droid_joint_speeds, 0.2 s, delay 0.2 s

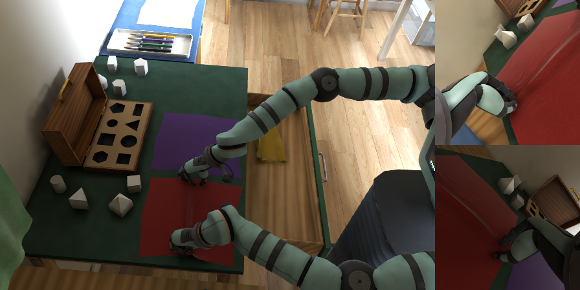R joints 104 22 -117 45 -101 44 -130, 727 -79 823, 1 0 -100, 100 -5 1, 21, tips 13 18 105, 17 40 104, 4 63 105. L joints 81 28 -60 46 68 -63 54, 737 131 821, 1 0 -100, -100 5 -1, 0, tips 13 -28 102, 17 -40 103, 4 -38 103. Torso joints 186. Base. Camera 676 541 1728, -1 -65 -76, -100 -4 5

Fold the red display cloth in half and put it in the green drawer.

[0.02, 0.01, -0.01, 0.04, -0.02, 0.00, 0.04, 1.00, 0.009, 0.056, -0.042, -0.010, -0.041, -0.030, 0.000, -0.029, -0.009, -0.01, 0.02, 0.00, 0.04, -0.01, -0.01, 0.03, 1.00, 0.001, -0.009, -0.003, -0.007, 0.013, -0.003, 0.002, 0.006, 0.000, 0.000, 0.000, 0.000, 0.00]
